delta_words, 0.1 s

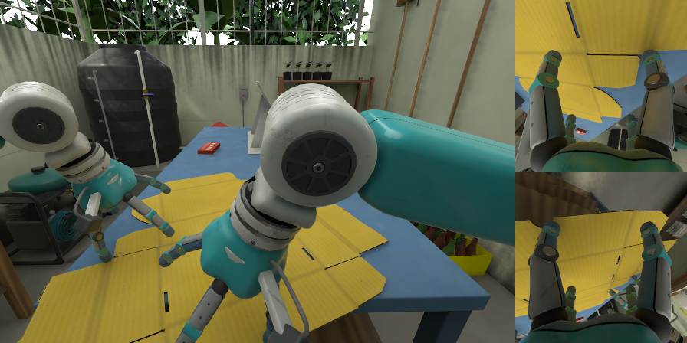R -48 233 192, -40 90 17, -84 -43 34, 126, tips 0 -74 122, 73 0 123, 0 73 123, -73 0 123. L -214 235 352, 19 91 37, -42 41 -81, 126, tips 0 74 122, 73 0 123, 0 -73 123, -73 0 123. Base. Head 0 22. Camera 277, 0 38 93, 100 0 0

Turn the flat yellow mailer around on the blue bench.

R left 7 near 8 ccw 1 close 7t500504501i500500500r500500500 L right 13 down 1 away 24 tipaway 0t500498502 B500500500 E499500
